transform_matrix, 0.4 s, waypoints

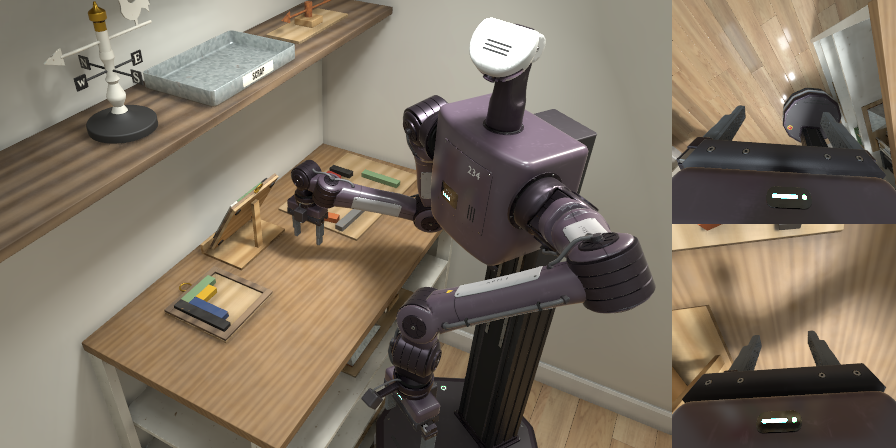R 294 -450 67, 0 1 -100, -51 86 0, 67. L 424 287 174, 0 0 -100, 0 -100 0, 110. Base. Camera 845 831 1152, -36 -72 -60, -89 45 0
right matrix: -0.862 -0.506 0.002 0.294 -0.506 0.862 0.005 -0.450 -0.004 0.003 -1.000 0.067; gripper: 0.067
left matrix: 1.000 0.000 -0.002 0.424 0.000 -1.000 -0.002 0.287 -0.002 0.002 -1.000 0.174; gripper: 0.110
base: 0.000 0.000 0.000

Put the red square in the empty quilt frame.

right matrix: -0.883 -0.469 -0.003 0.186 -0.469 0.883 0.004 -0.558 0.000 0.005 -1.000 0.066
left matrix: 1.000 0.000 -0.001 0.424 0.000 -1.000 -0.001 0.286 -0.001 0.001 -1.000 0.174
